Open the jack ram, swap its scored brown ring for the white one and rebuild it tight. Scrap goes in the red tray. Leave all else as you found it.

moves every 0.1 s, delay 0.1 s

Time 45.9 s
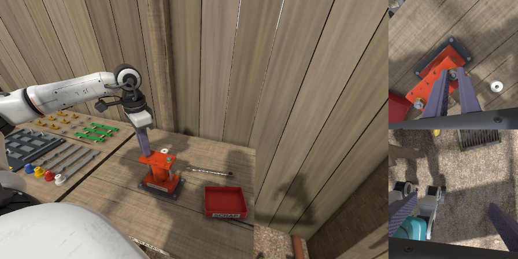C534 R589548229500600500577500437128e615515168 L456596354500600500425500566016e393539314

L500500500500443500500
L500500500499443500500
L500500499499443500500
L500500499499443500500
L500500499499444500500
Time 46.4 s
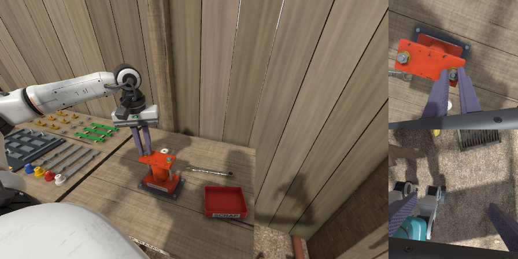C534 R589548229500600500577500437128e615515167 L456596354500600500407501463016e393538314

L501500500499444500500
L501500500499443500500
L501500500499443500500
L501500500499443500500
L501500500499447500510
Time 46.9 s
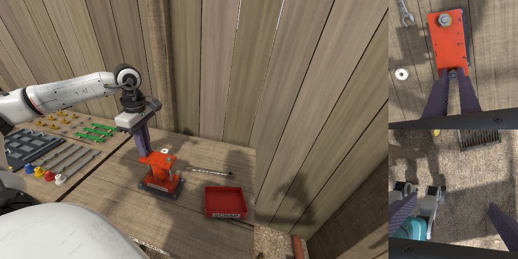C534 R589548229500600500577500437128e615515168 L456596354500600501490501401016e393539314

L501500500499468500500
L501500500499489500500
hold
L500500500500504500500
L500500500500525500500
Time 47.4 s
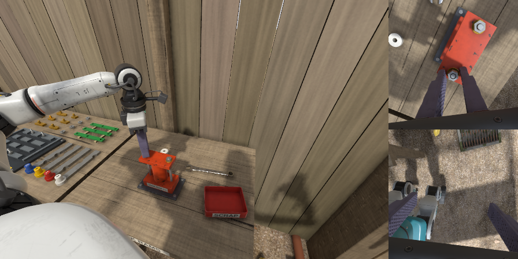C534 R589548229500600500577500437128e615515168 L456596354500600500529500404026e393539314

L500499500500546500500
L500499500500555499500
L499500500500557499500
L499500500501557500500
L500500500501556500500
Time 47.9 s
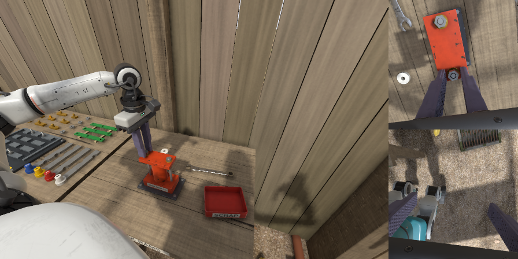C534 R589548229500600500577500437128e615515168 L456595354500600500442500418026e393539314

L500500500500556500500
L500500500500557500500
L500500500501557500500
L500500500501557499500
L500500500500557499500
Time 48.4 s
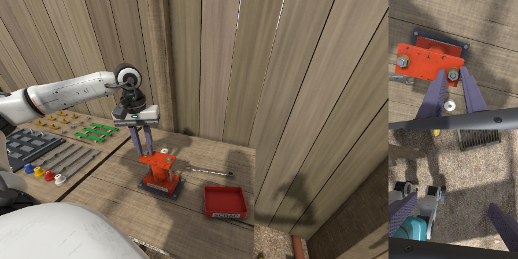C534 R589548229500600500577500437128e615515168 L456595354500600500401500513026e393539314

L500500500500557500500
L500500500500556500500
L500500500500556500500
L500500500501557500500
L500500500501557500500
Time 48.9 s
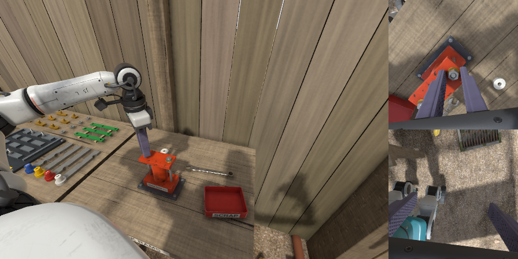C534 R589548229500600500577500437128e615515168 L456595354500600500466500594026e393539314

L500500500500557500500
L500500500500557500500
L500500500500556500500
L500500500500556500500
L500500500500557500500
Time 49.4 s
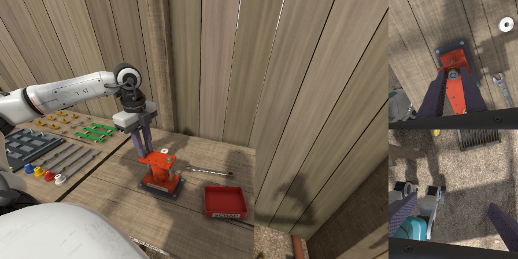C534 R589548229500600500577500437128e615515168 L456595354500600500568500574026e393539314

L500500500500557500500
L500500500500557500500
L500500500500553500474
L500500500500532500500
L500500500500511500500
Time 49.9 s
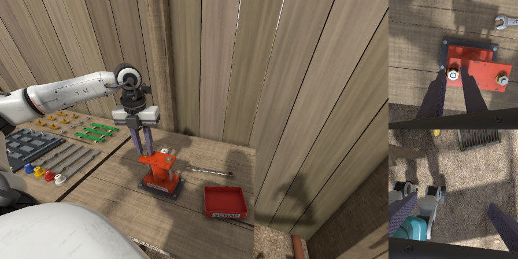C534 R589548229500600500577500437128e615515168 L456595354500600500598500481026e393539314

hold
hold
hold
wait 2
L500500500500475500500
L500500500500451500500
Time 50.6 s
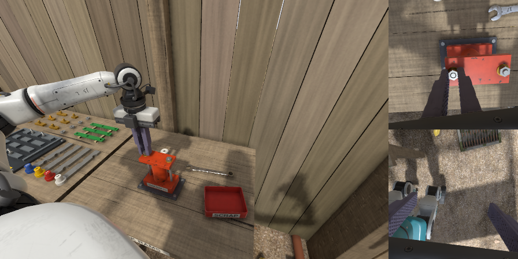C534 R589548229500600500577500437128e615515168 L456595354500600500598500482016e393539314

L500500500500444500500
L500500500500444500500
L500500500500444500500
L500500500499443500500
L500500500499443500500
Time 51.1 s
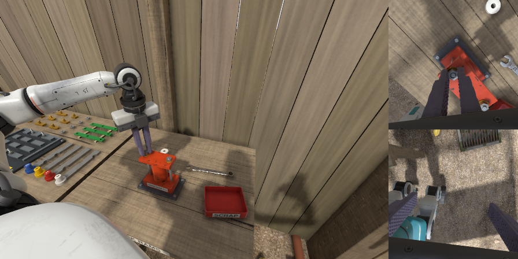C534 R589548229500600500577500437128e615515168 L456595354500600500562500578016e393539314

L500500500500443500500
L500500500500443500500
L500500500499444500500
L500500500499444500500
L500500500500443500500
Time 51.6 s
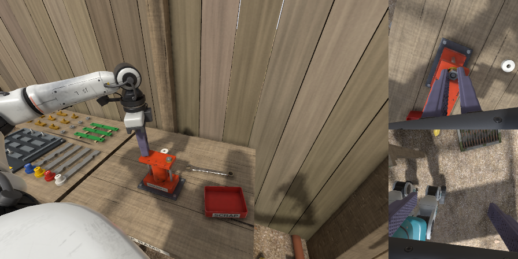C534 R589548229500600500577500437128e615515168 L456595354500600500460500592016e393539314

L500500500500443500500
L500500499499443500500
L500500499499443500500
L500500499499443500500
L500500499499444500500
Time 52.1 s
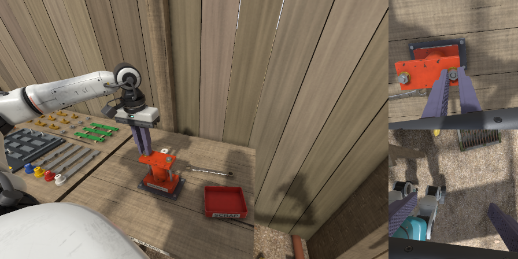C534 R589548229500600500577500437128e615515167 L456595354500600501400500506016e393538314

L500500499499444500500
L500500499499443500500
L500500499499443500500
L500500499499443500500
L500500500499443500500
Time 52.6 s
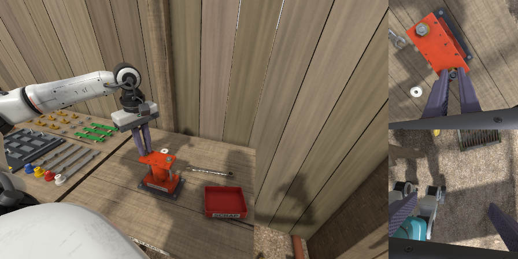C534 R589548229500600500577500437128e615515167 L456595354500600501449501414016e393538314

L500500500499444500500
L500500500499447500510
L500500500499467500500
hold
hold
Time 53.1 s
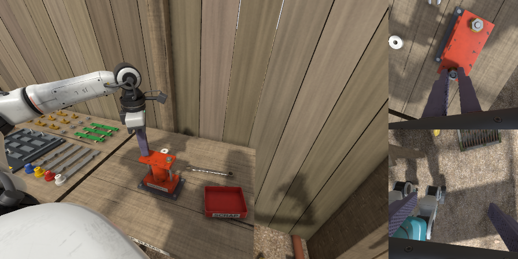C534 R589548229500600500577500437128e615515168 L456595354500600500529500404026e393539314

L501500500500504500500
L501500500500524500500
L500500500500546500500
L500500500500555500500
L500500500500556499500
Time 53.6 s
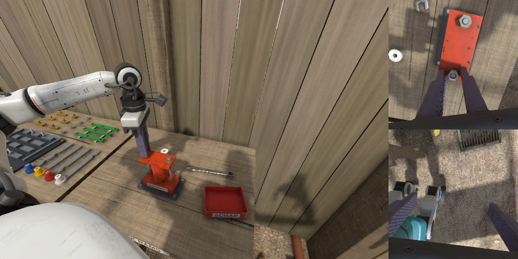C534 R589548229500600500577500437128e615515168 L456595354500600500482500402026e394539314

L500500500501557499500
L500500500501557500500
L500500500500557500500
L500500500500557500500
L500500500501556500500
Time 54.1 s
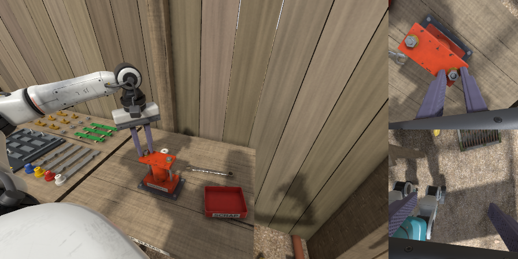C534 R589548229500600500577500437128e615515167 L456595354500600500402500481026e393539314

L500500500501556500500
L500500500500557500500
L500500500500557500500
L500500500500557499500
L500500500500557499500
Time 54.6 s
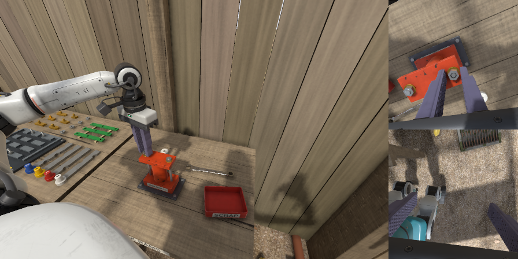C534 R589548229500600500577500437128e615515167 L456595354500600500430500571026e393539314

L500500500500556500500
L500500500500556500500
L500500500500557500500
L500500500501557500500
L500500500501557500500
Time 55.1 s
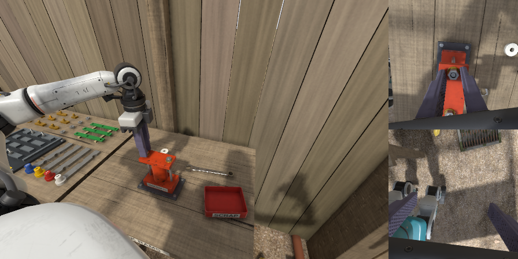C534 R589548229500600500577500437128e615515168 L456595354500600500531500595026e393539314

L500500500500557500500
L500500500500556500500
L500500500500556500500
L500500500500557500500
L500500500500553500474
